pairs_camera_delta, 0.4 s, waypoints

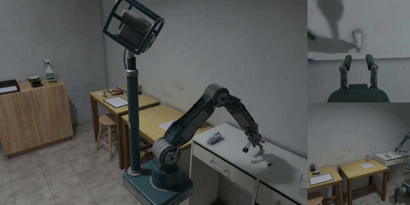R 644 278 1411, 46 63 62, -60 -29 75, 35. Base. Camera 842, 0 -93 -37

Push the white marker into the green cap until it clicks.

position x=+7 y=+36 z=+20 rotation rx=+0.2 ry=+0.3 rz=+0.7 grip=-6
